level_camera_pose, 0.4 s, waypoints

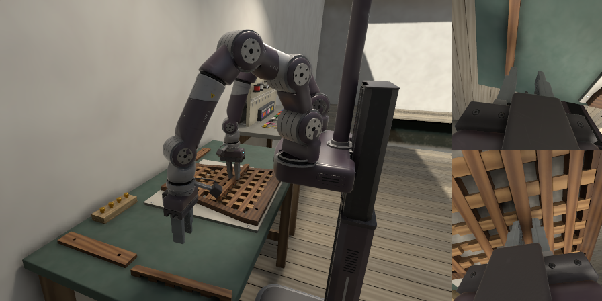R 42 495 1085, 10 99 -3, 92 -10 -38, 21. L -105 436 600, 0 100 0, 31 0 95, 34. Base. Camera 566, 0 33 94, 100 -1 0
R511624521510599497592490462021 L474609400500600500531500595034 B500500500

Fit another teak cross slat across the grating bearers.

R511627522510599497592490462000
